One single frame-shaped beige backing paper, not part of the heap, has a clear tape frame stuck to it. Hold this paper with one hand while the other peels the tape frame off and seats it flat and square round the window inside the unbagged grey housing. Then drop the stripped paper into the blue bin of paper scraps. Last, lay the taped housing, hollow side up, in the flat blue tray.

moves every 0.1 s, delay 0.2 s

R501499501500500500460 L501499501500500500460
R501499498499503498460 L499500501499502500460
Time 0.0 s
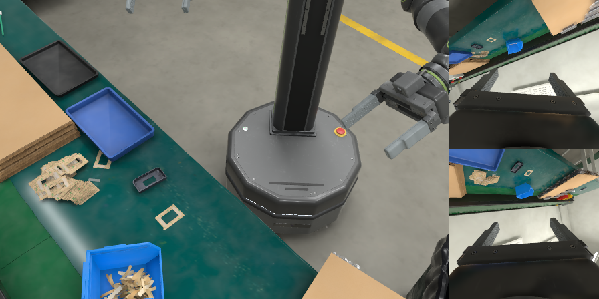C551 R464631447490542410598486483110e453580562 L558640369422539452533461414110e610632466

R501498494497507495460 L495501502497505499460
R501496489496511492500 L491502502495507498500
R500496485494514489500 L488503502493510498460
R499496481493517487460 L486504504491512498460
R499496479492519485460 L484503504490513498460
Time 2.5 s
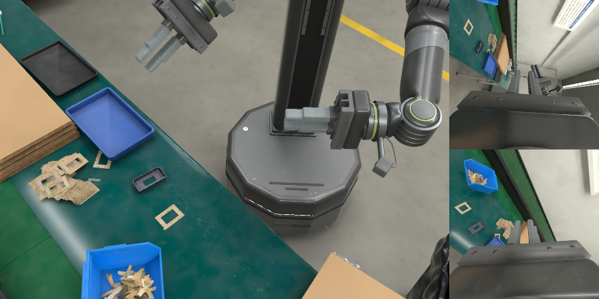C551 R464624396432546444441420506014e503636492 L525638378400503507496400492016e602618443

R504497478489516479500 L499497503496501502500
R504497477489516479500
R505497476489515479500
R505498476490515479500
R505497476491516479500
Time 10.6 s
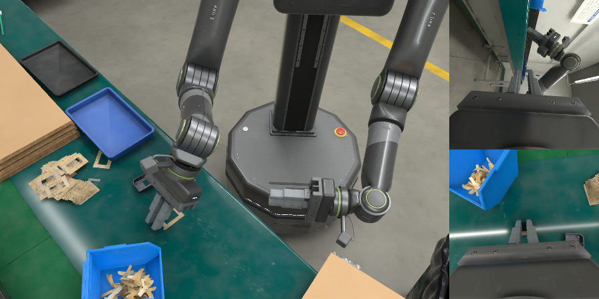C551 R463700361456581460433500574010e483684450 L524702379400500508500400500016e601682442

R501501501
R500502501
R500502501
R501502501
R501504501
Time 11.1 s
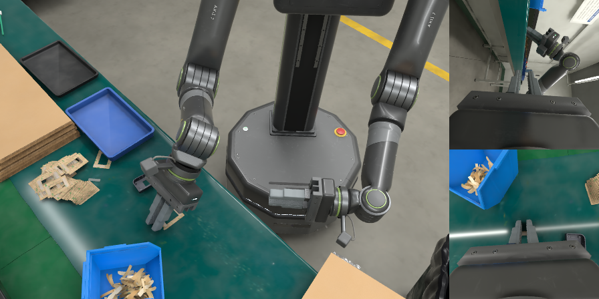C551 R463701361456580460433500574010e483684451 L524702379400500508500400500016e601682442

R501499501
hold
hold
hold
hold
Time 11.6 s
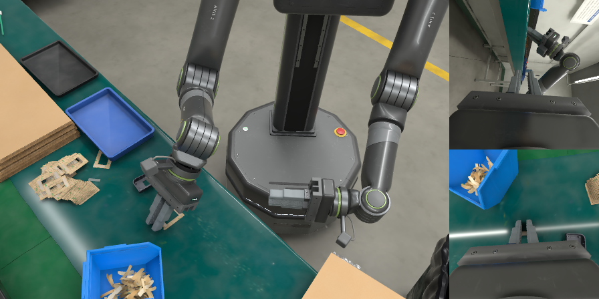C551 R463701361456581460433500574010e484684451 L524702379400500508500400500016e601682442

hold
R502500503
R505501505500500499500
R506501506501501499500
R506501506501502499500
R505501506501503500500
R505501506500504500500
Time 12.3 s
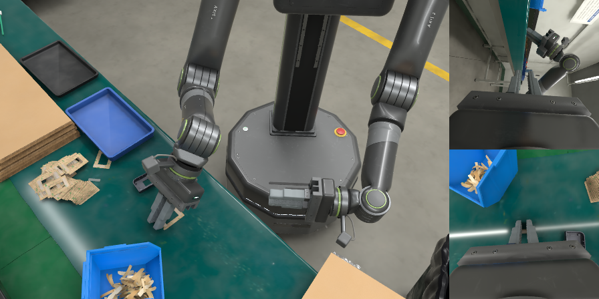C551 R464701362456581461433500575010e484685451 L524702379400500508500400500016e601682442

R503501505500505500500
R503501504501506499500
R503501504501506499500
R503501505500506500500
R504501506500506500500
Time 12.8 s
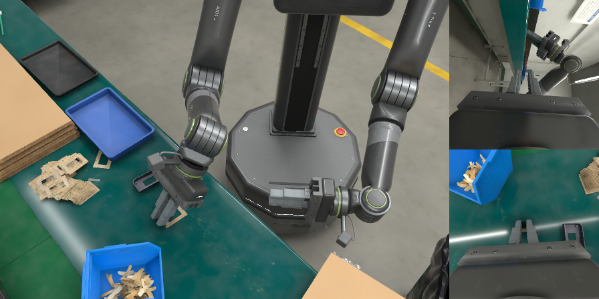C551 R465701364453581464440500580010e487685451 L524702379400500508500400500016e601682442

R504501506501506499500
R503501505501506499500
R503501504500506500500
R503501505500506500500
R504501505501506500500
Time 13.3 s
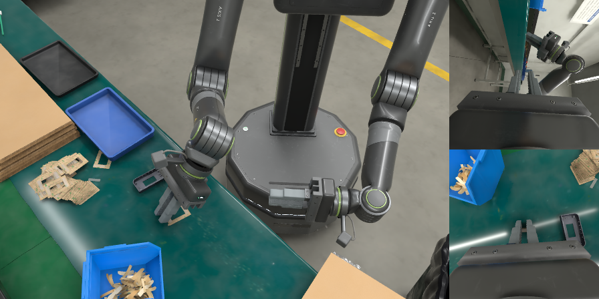C551 R466701366450581470449500586010e490685450 L524702379400500508500400500016e601682442

R503501504501506499500
R503501504500506499500
R504501505500506500500
R505501505500506500500
R504501504500506499500
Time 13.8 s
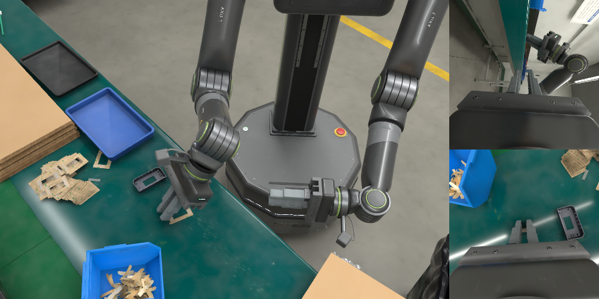C551 R467701368447581475459500591010e492685449 L524702379400500508500400500016e601682442

R503501504501506499500
R504501504501506500500
R504501504500506500500
R504501504500506500500
R505501504500506499500
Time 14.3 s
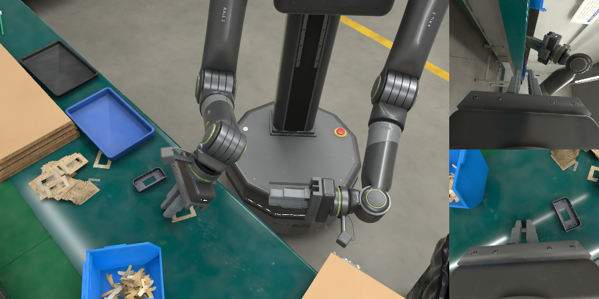C551 R469701370444581482469500595010e495685447 L524702379400500508500400500016e601682442

R506501504500506499500
R506501504500506500500
R509501503500506500500
R512501503501505500500
R515501502
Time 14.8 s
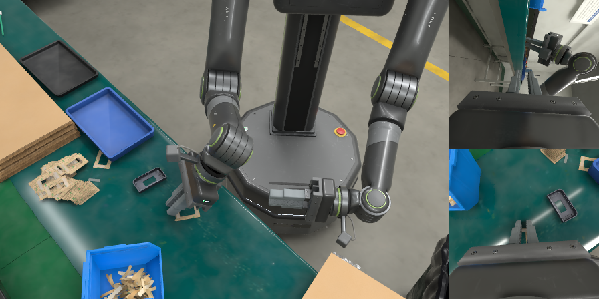C551 R471701371442581488480500598010e498684445 L524702379400500508500400500016e601682442

R517501500500501499500
R518501499500499499500
R516501499500497500500
R513501499500496500500
R508501498500495499500
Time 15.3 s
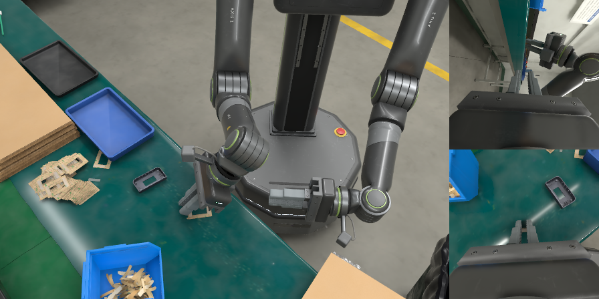C551 R478701371442581491484500599010e504684444 L524702379400500508500400500016e601682442

R506501497500494499500
R506501498500494500500
R506501498500494500500
R505501498500493499500
R504501499500493499500
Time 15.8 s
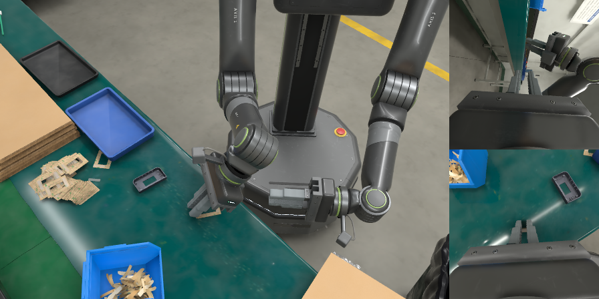C551 R483701370443581485475500597010e508684445 L524702379400500508500400500016e601682442

R504501499500494500500
R505501498500494500500
R506501498500494499500
R505501499500494499500
R505501499500494499500
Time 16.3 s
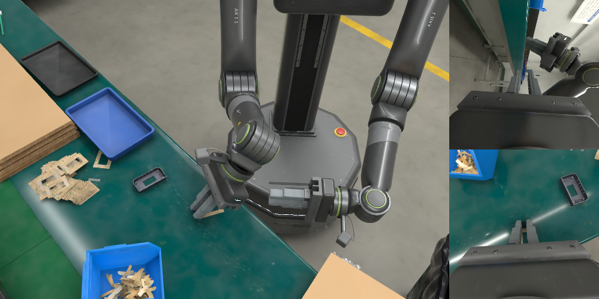C551 R485701369445581479464500593010e509686447 L524702379400500508500400500016e601682442

R506501499500493499500
R506501499500493499500
R506501499501494499500
R507501499501494499500
R505501499500494500500
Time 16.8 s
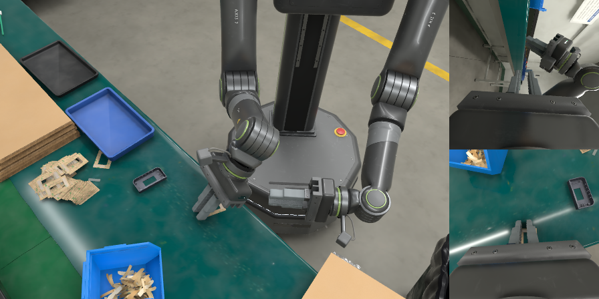C551 R486701368448581473454500589011e509687449 L524702379400500508500400500016e601682442

R504501499500494500500
R504501500500494499500
R505501500500494499500
R504501500500494500500
R505501500500494500500
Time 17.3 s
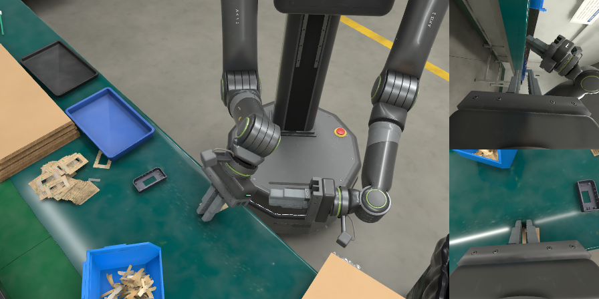C551 R489701367451581467444500583010e510688451 L524702379400500508500400500016e601682442

R506501500500494499500
R506501500501493499500
R505501500501493500500
R504501500500494500500
hold
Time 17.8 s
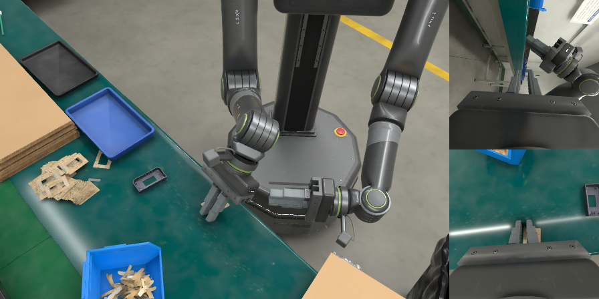C551 R490701366455581462435500576010e510689453 L524702379400500508500400500016e601682442

hold
R504501500501497499500
R506501500501494499500
R506501501500494499500
R506501501500494500500
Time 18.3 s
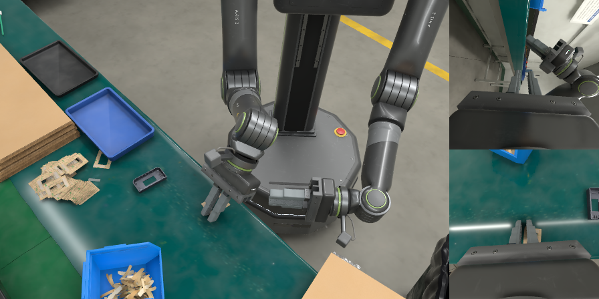C551 R491701366457581459431500572010e510690453 L524702379400500508500400500016e601682442

R506501501501493500500
R506501501501493499500
R506501501500494499500
R506501501500494499500
R506501501501494499500
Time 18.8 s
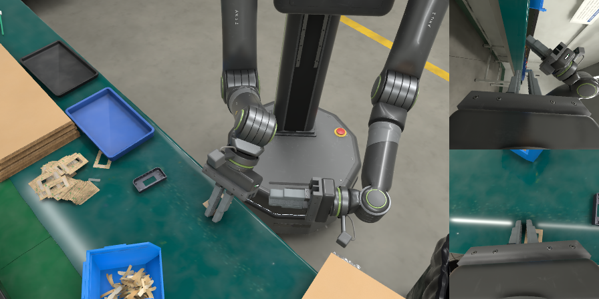C551 R493701366462581455423500563010e510691455 L524702379400500508500400500016e601682442

R505501502501494500500
R504501502500494500500
R505501502500494500500
R505501502501494500500
R506501502501493499500
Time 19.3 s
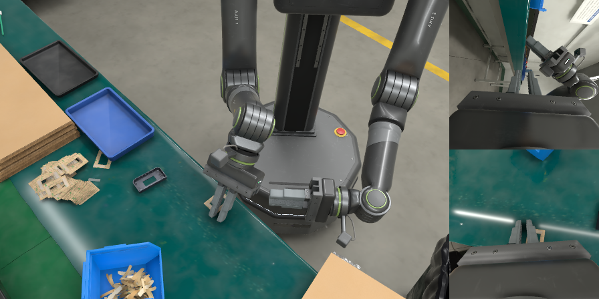C551 R495701366468581451416500555010e509692457 L524702379400500508500400500016e601682442

R506501502501493499500
R506501502501494499500
R505501502501495500500
R504501502500495500500
R504501502
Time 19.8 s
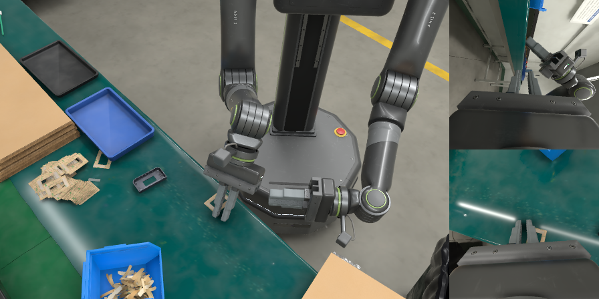C551 R497701366473581447411500545010e508692458 L524702379400500508500400500016e601682442

hold
hold
hold
R502495502501499499505
R502490502
